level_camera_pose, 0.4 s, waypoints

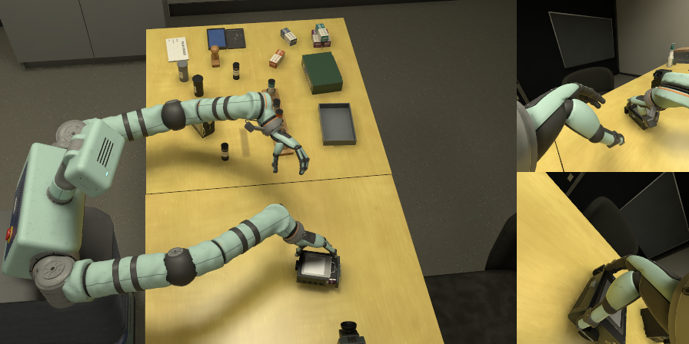R 189 1471 808, 14 98 -11, 98 -15 -14, 81, tips 13 -13 102, 18 89 104, 3 90 104. L 109 1313 991, 1 74 -68, -95 21 22, 62, tips 13 -2 105, 17 -76 106, 3 -76 105. Camera 2258, 1 80 60, 100 -2 0
R547868452514598489598485486081t500500500i500500500m500500500 L527828498501574432405521522062t500500500i500500500m500500500

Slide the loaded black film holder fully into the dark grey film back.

R547868452514598489598485486072t500519504i499491502m500494501 L527828498501574433405520522062
